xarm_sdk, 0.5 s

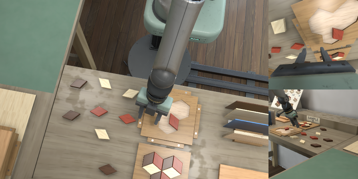R 517 -15 59, 41 -7 -91, 18 98 0, 50. Camera 700 -30 990, -28 -6 -96, -19 98 0
arm.set_servo_cartesian([516.6, -15.2, 59.2, 179.9, 24.7, 169.5])
arm.set_gripper_position(383)

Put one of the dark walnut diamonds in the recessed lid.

arm.set_servo_cartesian([534.0, -153.3, 56.9, 180.0, 24.1, 155.1])
